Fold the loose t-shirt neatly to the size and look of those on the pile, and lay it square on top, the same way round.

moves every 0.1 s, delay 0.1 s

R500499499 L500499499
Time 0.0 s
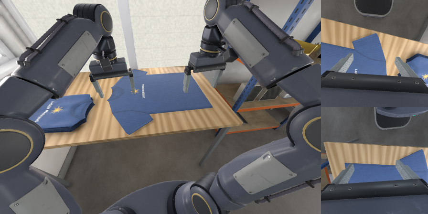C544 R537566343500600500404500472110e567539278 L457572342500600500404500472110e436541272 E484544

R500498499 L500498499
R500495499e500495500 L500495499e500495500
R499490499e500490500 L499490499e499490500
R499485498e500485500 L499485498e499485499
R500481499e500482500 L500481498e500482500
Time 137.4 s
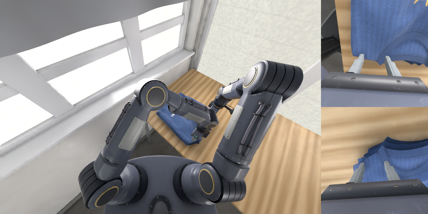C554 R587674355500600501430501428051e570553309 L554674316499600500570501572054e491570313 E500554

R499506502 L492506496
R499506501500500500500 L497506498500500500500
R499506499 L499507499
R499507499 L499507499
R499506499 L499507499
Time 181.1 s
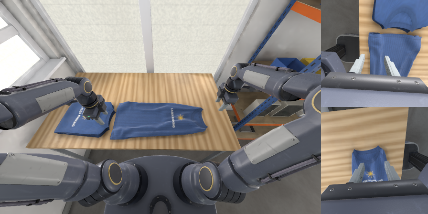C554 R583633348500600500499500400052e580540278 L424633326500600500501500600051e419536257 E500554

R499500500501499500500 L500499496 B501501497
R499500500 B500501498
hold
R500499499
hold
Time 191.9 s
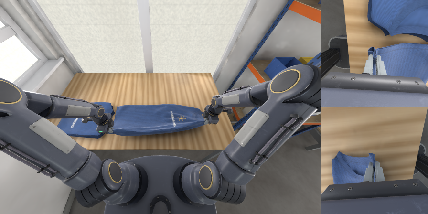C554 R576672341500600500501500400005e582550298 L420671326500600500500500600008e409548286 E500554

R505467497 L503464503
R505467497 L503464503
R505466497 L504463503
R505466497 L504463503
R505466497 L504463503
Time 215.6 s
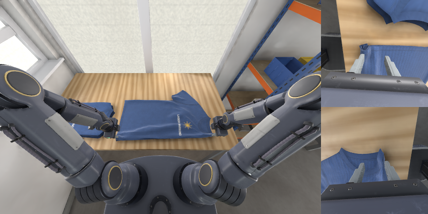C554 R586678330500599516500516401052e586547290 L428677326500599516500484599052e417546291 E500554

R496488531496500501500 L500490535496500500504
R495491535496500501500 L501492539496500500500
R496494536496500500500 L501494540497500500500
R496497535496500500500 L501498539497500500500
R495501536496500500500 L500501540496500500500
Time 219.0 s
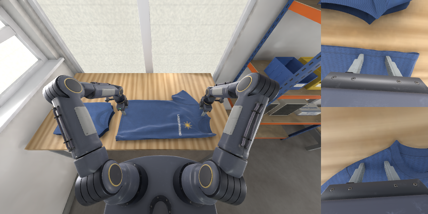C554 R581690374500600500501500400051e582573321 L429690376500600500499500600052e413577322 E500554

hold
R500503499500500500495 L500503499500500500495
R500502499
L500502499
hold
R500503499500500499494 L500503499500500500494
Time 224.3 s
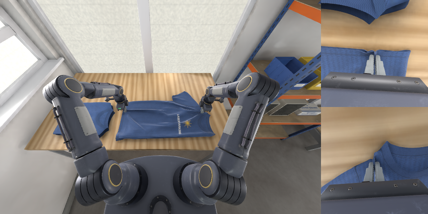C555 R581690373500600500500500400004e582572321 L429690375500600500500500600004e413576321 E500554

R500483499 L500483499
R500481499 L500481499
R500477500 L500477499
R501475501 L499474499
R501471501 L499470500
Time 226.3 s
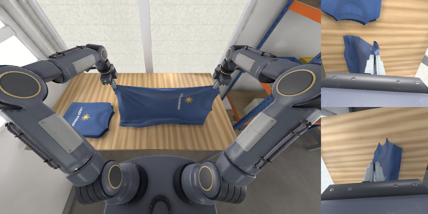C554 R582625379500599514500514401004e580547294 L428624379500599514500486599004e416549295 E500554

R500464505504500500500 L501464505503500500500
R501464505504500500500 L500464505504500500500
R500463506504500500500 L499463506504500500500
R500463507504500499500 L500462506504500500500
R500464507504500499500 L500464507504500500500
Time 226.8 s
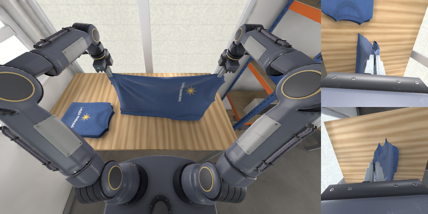C554 R582605382500598520500520402004e579545292 L428605382500598521500479598004e417546292 E500554

R500464508504500500500 L499464507504500500500
R500463508504500500500 L500464507504500500500
R500463509504500500500 L500463508505499500500
R500465508504500500500 L500464508505500500500
R500467508504500500500 L500466508504500500500
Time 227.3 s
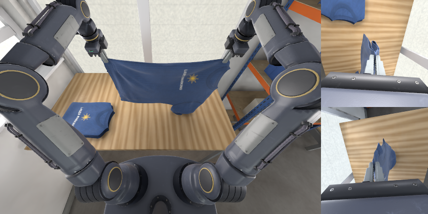C554 R582586387500596527500527404004e577545294 L428585387500596528500472596004e420546294 E500554

R500469508504500500500 L500469507504500501500
R500472507504500500500 L500472507503500501500
R500475506504500500500 L500475506503500500500
R500479505503500500500 L500479505503500500500
R500482504502500500500 L499482504503500500500
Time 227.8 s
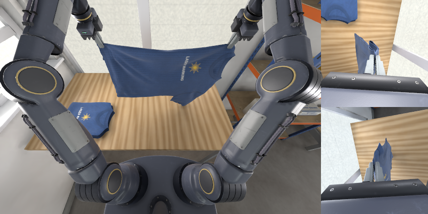C554 R582570392500594534500534406004e573548301 L429569391499594534500466594004e425548301 E500554

R500485503502501500500 L500486503
R500489502 L500489502502500500500
R500493501501500499500 L500492501
R500496500
R500498499501500500500
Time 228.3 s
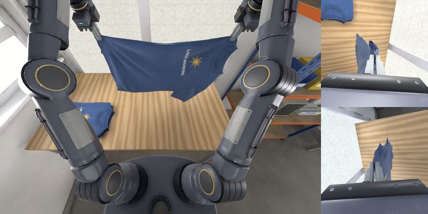C555 R582563394500593536500536407004e569553309 L428562393500593537500463593004e429550305 E500554

hold
hold
hold
hold
R500499497
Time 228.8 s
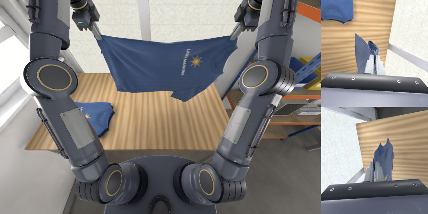C555 R582563394500593537500537407004e569554310 L428562393500593537500463593004e430550306 E500554

hold
hold
hold
hold
hold
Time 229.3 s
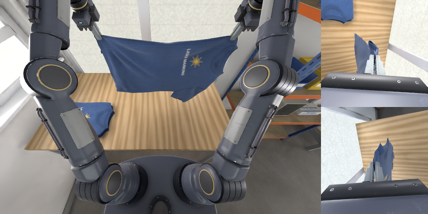C555 R582563394500593537500537407004e570553309 L429562393500593537500463593004e430550306 E500554

hold
R501498497 L498496498
R503496497 L495495497501499499500
R504497497 L495496497
R503499498 L496498498
R503499498 L497499498
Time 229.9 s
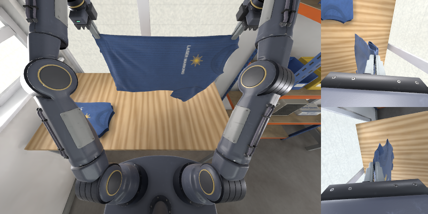C555 R583562393500593537500537407004e569554310 L427561393500593538499462593004e430551306 E500554

R503500498 L497499498
R502500498501500500500
hold
hold
L499500499
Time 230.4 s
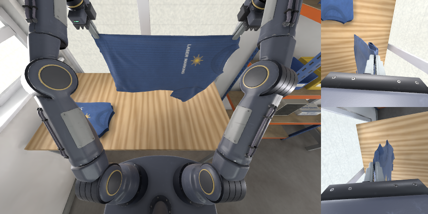C554 R584562393500593537500537407004e570554310 L426560393500593538499462593004e429551306 E500554

hold
hold
hold
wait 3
R500501497500500500500 L500501497500500501500
R500503496 L500503496499500501500
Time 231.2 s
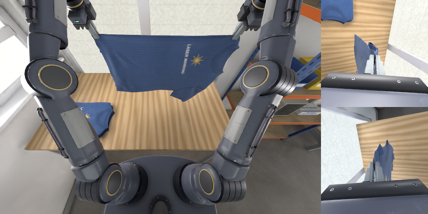C555 R584562393500593537500537407004e570554310 L426561393500593538499462593004e429551306 E500554

R500504494499500500500 L499505494
R499507493498500500500 L499508493498500500500
R499510491498500500500 L499511491498500500500
R500512488498500500500 L500513489498500500500
R500515485497500500500 L500515484498500500500
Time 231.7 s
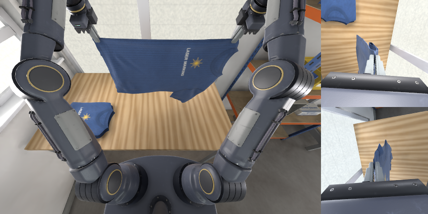C555 R584565391500594535500535406004e573550303 L426565391499594535500465594004e426549302 E500554

R500517482497500500500 L500517482497500500500
R500519480497500500500 L499520480497500500500
R500520478497500500500 L500521478496500500500
R500520476497500499500 L500521476496500500500
R501521475496500499500 L500521475496500500500
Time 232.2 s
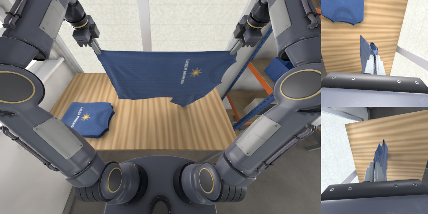C554 R584575382499595530500530405004e577543290 L426575382499595530500470595004e421544290 E500554

R501520475496500500500 L499520474497500500500
R500520475497500500500 L499521474497500500500
R500521473497500500500 L499522473496500500500
R500521473496500500500 L499521474496500500500
R500521474496500500500 L500521475496500500500
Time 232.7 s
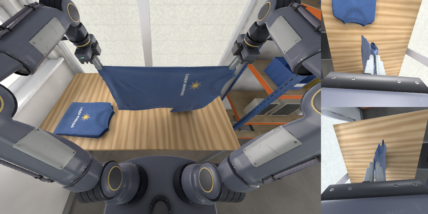C554 R584587369500597524500524403004e579539277 L426587369499597523500477597004e418540277 E500554

R500521475496500500500 L500521475497500500500
R501520476496500500500 L500520475497500500500
R501520476496500500500 L499520475496500500500
R500521476496500500500 L499521476496500500500
R500520477496500500500 L500521477496500500500
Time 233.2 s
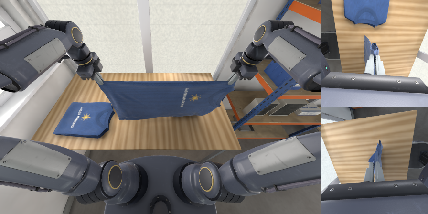C554 R584599356500599517500517401004e579537268 L426599356500599517500483599004e418538268 E500554

R500520477496500500500 L500520477496500500500
R500521477496500500500 L499520477496500500500
R500521476496500500500 L499521476495500500500
R501520476496500500500 L500521477495500500500
R501519478496500500500 L500520478496500500500
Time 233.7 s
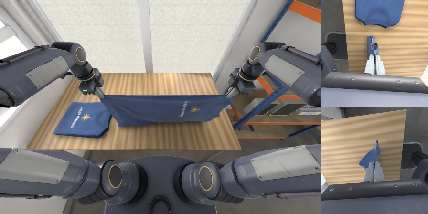C554 R584611344500600510500510400004e579537262 L426611344500600509500491600004e419537262 E500554

R500518480496500499500 L499518479497500500500
R500517481496500499500 L499517481496500500500
R500514484497500500500 L499514484497500501500
R500512487497500500500 L500511487497500501500
R500509488 L500509488498500500500
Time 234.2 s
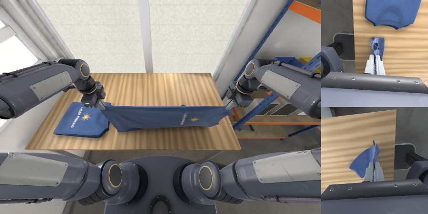C554 R584621334500600503500503400004e579536259 L426621334500600502500498600004e419536258 E500554

R501506491499500500500 L500507491
R501504494499500500500 L499504494499500500500
R500502497
R500500498
hold
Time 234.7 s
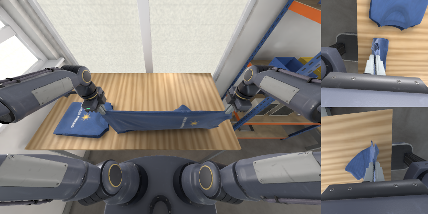C554 R584624331500600500500500400004e579536258 L426624330500600500500500600004e419536258 E500554

hold
hold
hold
hold
hold
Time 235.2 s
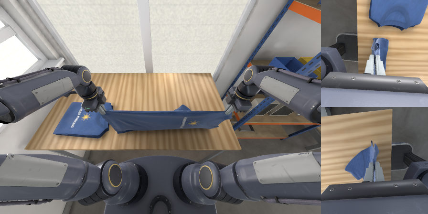C554 R584624331500600500500500400004e579536258 L426624330500600500500500600004e419536258 E500554

R500500501 L500501500
R500500504499500500500 L500502501
R500501508 L500503503499500500500
R500502510499500500500 L500504505
R500504513499500500500 L500507507499500500500
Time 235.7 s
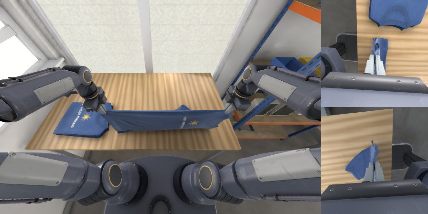C554 R584625333500600499500499400004e579536261 L426625331500600499500501600004e419537259 E500554

R501505517498500500500 L500509510499500500500
R500507519498500499500 L500511513498500500500
R500510521498500499500 L500514515498500500500
R500514523498500500500 L500517517498500500500
R500518524498500500500 L500519519498500500500e491511531
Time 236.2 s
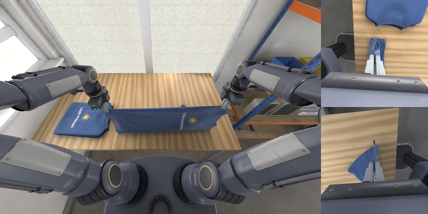C554 R584628342500600496500496400004e580539273 L427631337500600496500504600004e417539269 E500554

R500522524498500500500 L500522520498500500500
R500524523498500500500 L499523521498500501500
R500527523498500500500 L500524522498500501500
R500528523498500500500 L500524523498500500500
R500528522498500500500 L500524522498500500500
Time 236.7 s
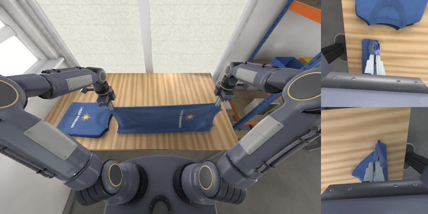C554 R584641355500600491501491400004e582546291 L427643349500600492500508600004e413546287 E500554

R500528522498500499500 L500524522498500500500
R500526522498500499500 L500523522498500500500
R500525522498500500500 L500523522498500500500
R500524521498500500500 L500523521498500500500
R500524521498500500500 L500523520498500500500
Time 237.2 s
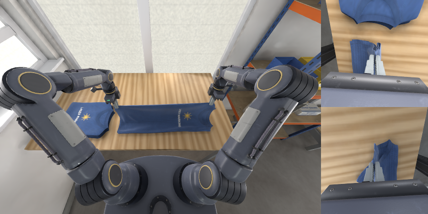C554 R584656368500599486500486401004e581557308 L427656361500599487500513599004e413556303 E500554

R499524521498500500500 L500524521497500500500
R499524521498500500500 L500524521497500501500
R500523521498500500500 L500523521498500501500
R500523520498500500500 L501522520498500500500
R500523519498500499500 L501522520
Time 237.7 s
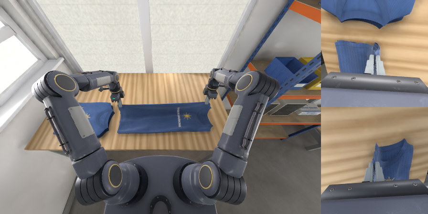C555 R584669380500598482500482402004e580572322 L427669373500598482500518598004e415570318 E500554

R499522519498500499500 L501522520499500500500
R499520519 L500521519499500500500
R499519518 L501519517
R499516515500500500500 L501516515
R499513513 L501513513
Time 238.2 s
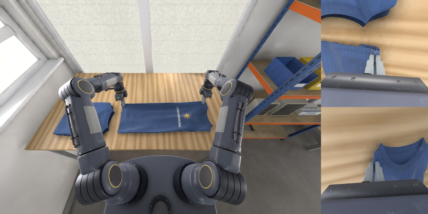C555 R583681390500598479500479402004e576590331 L427681384500598479500521598004e418585328 E500554

R499510511 L501510511
R499508508 L501507508
R499505505 L500505505
R500503503 L500504503
L500501502
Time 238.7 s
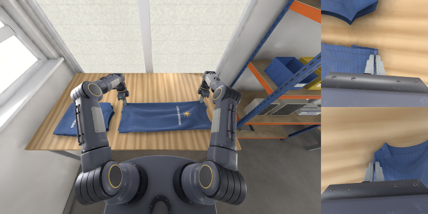C555 R583687396500598479500479402004e574601335 L428687389500598479500521598004e421593332 E500554

R500500499
hold
hold
hold
R499499500 L501500500
R499500501500500500510 L502501500499500500510
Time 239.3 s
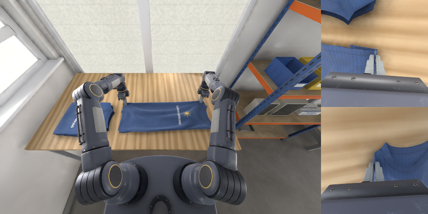C555 R583687397500598479500479402004e573602335 L428687390500598479500521598004e421594332 E500554

R499501501500500501506 L502502501499500500506
R499501501500500501516 L501502501500500500516
R500500501500500500500 L500500502
R500499502500500500522 L500500503500500500515
R500499504 L500499504
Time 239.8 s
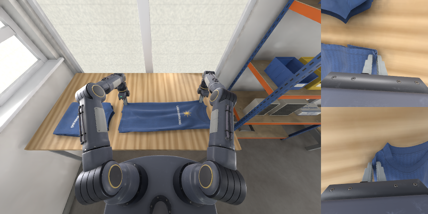C555 R582688398500598479500479402010e573606336 L428688392500598479500521598010e423596333 E500554

R499499504500500500524 L500498504500500500519
R499497503 L500497503
R500495502500500500503 L500496502501500500503
R500492501 L500492502
R499488501500500500505 L500488503500500500505
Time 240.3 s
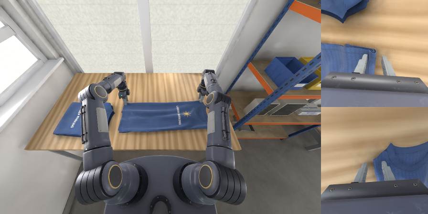C555 R582687401499598479500479402037e570612337 L428687394500598479500521598037e424598334 E500554

R499484500 L500484502
R499480499501499500506 L501480500500499501506
R497475496502496500500 L503475497502496501500
R493472493503493501506 L507472495503493501506
R491471491503491502500 L508471492503491502500
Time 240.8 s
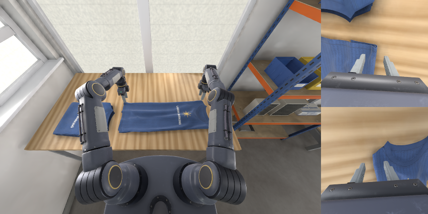C555 R581677401500598480504480402054e570606336 L429677394500598481495519598053e424593332 E500554

R491472491503491502504 L509473491503491502504
R492477491503491501500 L509477491503491501500
R492481492503491501500 L508481492503491501500
R495489494502494501500 L504489495
hold
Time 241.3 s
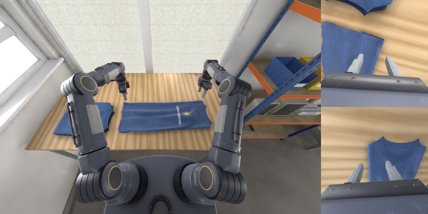C555 R577665398500599486521486403058e573585331 L434665391500599486479514597058e424578327 E500554

hold
hold
hold
R498499498 L502499497500498500500
R495499498500499500500 L505499496501497500500
R492499498501497501500 L508499494501496500500
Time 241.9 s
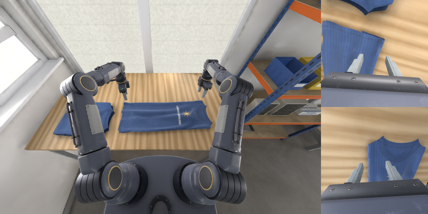C555 R577665397500599486522486403058e573583330 L434665391500599486478514597058e424577326 E500554

R490499497501495501500 L510499491501495501503
R488499497501493501500 L513499490501494501500
R485499496501492501503 L515499488501493501500
R482499496501491501500 L517499487502491501500
R479499495502490501504 L520499484502489501500
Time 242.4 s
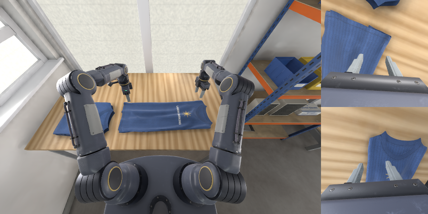C555 R571665396500599487531488406058e572580329 L440665386500599487468512594061e425573324 E500554

R478499495502489501500 L523499483501488501500
R476499494502487502500 L525499482501487501500
R474499494502486502500 L526499481502486501500
R474499494502486501500 L526499481502486501504
R474499495502486501500 L526499482502487501500
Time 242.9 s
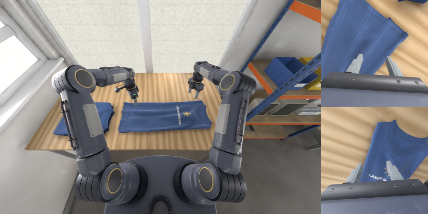C555 R559664394500600491552492415062e569575327 L452665378500600491447508584061e430565320 E500554

R474499494502486501503 L526499482501487501500
R474499494502486501500 L526499482501486501500
R474499494501486501504 L526499482502486501500
R474499494501486501500 L526499482502486501500
R474500494501486501504 L526499482501486501500
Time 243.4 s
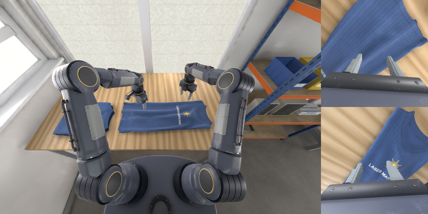C555 R545664391500600494572495431063e565573327 L466665369500600494427504569065e438558316 E500554

R473500494502485501500 L527501482501485501500
R471502494502484501500 L529502482502484501503
R469502493502484501500 L530503480502483500500e519496497
R469504492501483501500 L532504480501483500504
R468505493501483501503 L531505481501483500500
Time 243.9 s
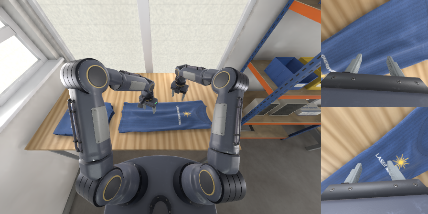C555 R529665388500600496589498454067e560572327 L482666359500600497411501545065e448554313 E500554

R469507493502483500500 L531507481501483500500
R471508493502484500500 L529508482501484500500
R472508494501484501500 L527508483502484500500
R475509495501486501500 L524509485501486500500
R479509495501489500500 L520510487501488500500
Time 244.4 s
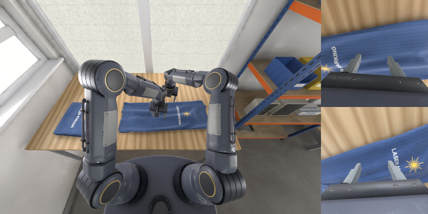C555 R513670385500600498599500484070e553574329 L498670350500600499401500515069e462553311 E500554

R483511495501490500500 L517510490501490500500
R489510497501493500500 L511510493500493500500
R493512498500495500500 L508512495500495500500
R496513499500497500500 L504514497500497500500
R498515499500498500500 L502515498500498500500
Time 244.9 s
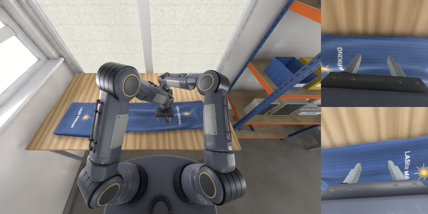C554 R505676384500600500600500500070e548578331 L506676345500600500400499499069e471556311 E500554

R499515498500498500500 L501515498500498500500
R499514499 L501514498
R499513498501499500500 L501513498501499499500
R500511499 L500511499
R500509499 L500509499
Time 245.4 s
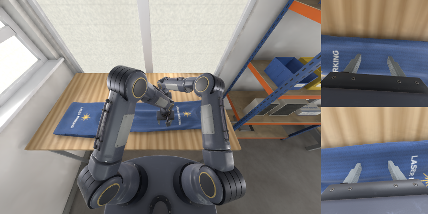C555 R505684384500600500600500504070e547582333 L507684345500600500400500496069e475560314 E500554

R500506499 L500506499500500500500
R500504499 L500505499
R500502499
hold
hold
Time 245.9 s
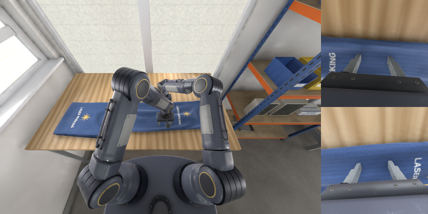C555 R505687384500600500600500504070e547584334 L507688345500600500400500495069e477563315 E500554

hold
hold
hold
R499498500
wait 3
R501501499 L499501500
R501505499500499500500 L499503502
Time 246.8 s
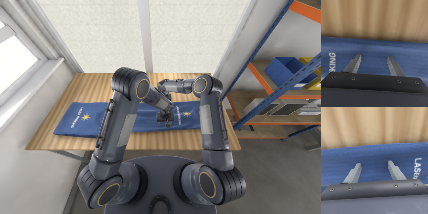C555 R504687384500600500600500504070e546584334 L507688345500600500400500495069e477563315 E500554

R501507500 L499504502
R500506500 L499504500
R500505499 L499504499
R500504499 L499504499
R500504499500500500495 L500504500500500500496
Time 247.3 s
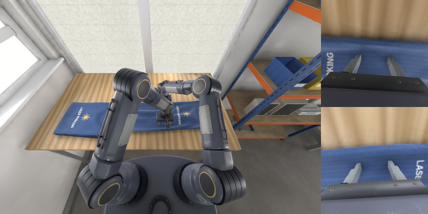C554 R505690384500600500600500505070e546586335 L506690346500600500400500495069e477564316 E500554

hold
hold
R500503499 L499503499
hold
hold
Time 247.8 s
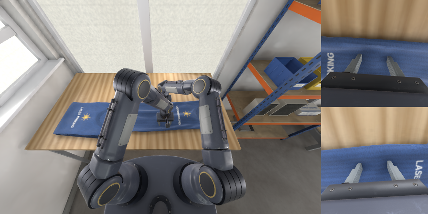C554 R505690384500600500600500505066e546586335 L507690346500600500400500495065e477565317 E500554

R500503499499500500494 L499502499500500500494
hold
R500502498500500500500
hold
R500503498500500500494 L500503499500500500494
